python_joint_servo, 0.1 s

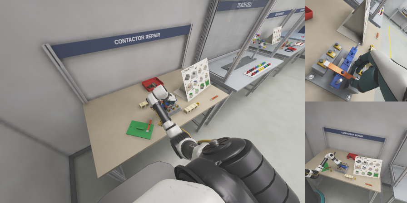R joints 20 15 88 -22 -98 80, 472 -432 115, 10 1 -100, 5 -100 0, 20, tips 15 29 124, 23 65 126, 6 65 125, -10 40 66, -21 39 60. Torso joints 455. Base. Head -32 46. Camera 60 -47 709, 59 -36 -72, -52 -85 0
arm.servo_j([0.350, 0.262, 1.538, -0.387, -1.712, 1.392])
arm.gripper.move(0.020)
arm.move_thumb(0.015, 0.029, 0.124)
arm.move_index(0.023, 0.065, 0.126)
arm.move_middle(0.006, 0.065, 0.125)
arm.move_ring(-0.010, 0.040, 0.066)
arm.move_little(-0.021, 0.039, 0.060)
torso.move(0.455)
base.move(0.000, 0.000, 0.000)
head.move(-0.550, 0.801)

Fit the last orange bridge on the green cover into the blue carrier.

arm.servo_j([0.365, 0.267, 1.571, -0.385, -1.755, 1.369])
arm.gripper.move(0.022)
arm.move_middle(0.006, 0.066, 0.125)
arm.move_ring(-0.010, 0.040, 0.065)
